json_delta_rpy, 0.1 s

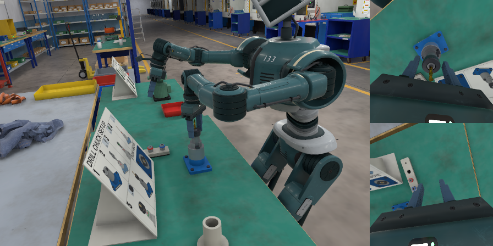R 518 -272 1043, 34 -4 -94, -9 -100 1, 40. L 383 -1 948, -1 1 -100, 66 75 0, 56. Base. Camera 598 975 1406, -16 -91 -39, -98 21 -7

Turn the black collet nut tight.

{"left": {"position": {"x": -0.1, "y": 0.0, "z": 11.5}, "rotation": {"roll": -0.1, "pitch": -0.2, "yaw": 0.2}}}
